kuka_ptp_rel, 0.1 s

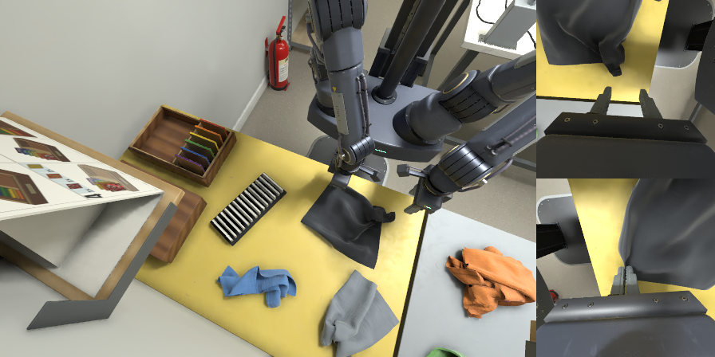R joints -31 44 -2 119 -32 31 -31, 347 -36 20, 0 0 -100, 100 0 0, 3. L joints -11 19 0 122 -28 46 -58, 359 171 107, -1 0 -100, -100 0 1, 50. Torso joints 470. Base. Camera 740 -70 801, -36 -21 -91, -43 90 -4

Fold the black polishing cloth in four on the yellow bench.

R: GRIP(31.9)
